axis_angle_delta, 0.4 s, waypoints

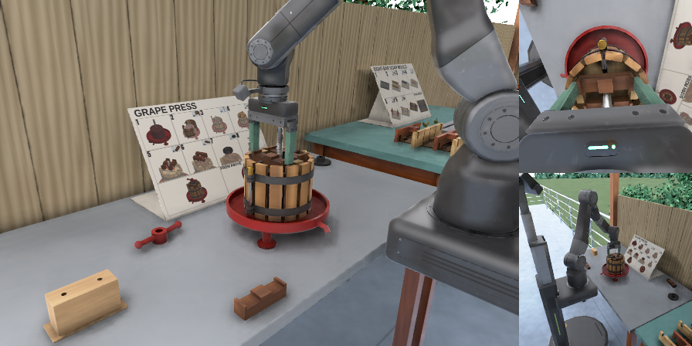R 457 141 193, 0 0 -100, 100 0 0, 97. Base. Camera -105 741 440, 67 -67 -34, -70 -71 2

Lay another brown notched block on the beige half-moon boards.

position: 0.0 0.0 0.0; gripper: 11.0
base: 0.0 0.0 0.0
